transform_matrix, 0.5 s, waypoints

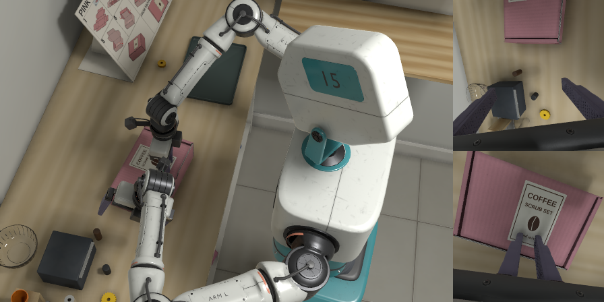R 480 -88 905, 1 0 -100, 11 -99 0, 23. L 489 142 1002, 38 -3 -93, -92 -12 -37, 128. Base. Camera 83 718 2399, 14 -51 -85, -95 -30 2
right matrix: 0.993 0.114 0.010 0.480 0.114 -0.994 0.001 -0.088 0.010 0.001 -1.000 0.905; gripper: 0.023
left matrix: 0.099 -0.921 0.376 0.489 -0.993 -0.117 -0.025 0.142 0.067 -0.371 -0.926 1.002; gripper: 0.128
base: 0.000 0.000 0.000

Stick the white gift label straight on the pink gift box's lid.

right matrix: 0.994 0.114 0.005 0.477 0.114 -0.994 0.003 -0.102 0.005 -0.002 -1.000 0.944; gripper: 0.063
left matrix: 0.099 -0.921 0.376 0.489 -0.993 -0.117 -0.025 0.142 0.067 -0.370 -0.926 1.001
